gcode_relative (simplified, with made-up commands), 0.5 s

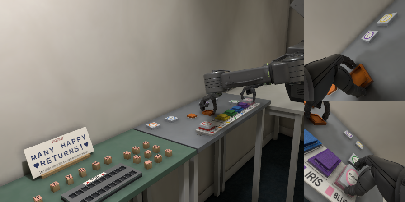R 436 -246 38, 0 0 -100, 100 0 0, 48, tips 11 8 105, 19 69 105, 5 69 105, -9 36 47, -18 35 43. L 557 10 21, 0 0 -100, -100 4 0, 63, tips 13 -2 105, 20 -77 106, 5 -77 106, -8 -34 55, -18 -33 50. Base. Camera -230 1364 555, 64 -71 -29, -75 -66 -5

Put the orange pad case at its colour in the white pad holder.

T1 G91 G1 X-1.0 Y0.8 Z-10.1 A0.0 B-0.1 C-0.8 S33.5
T2 G91 G1 X-0.6 Y0.9 Z-1.7 A0.0 B0.0 C0.0 S50.5
T2 M100 (thumb) 0.2 -2.6 0.0
T2 M100 (index) 0.2 3.1 0.0
T2 M100 (middle) -0.1 4.2 -0.5
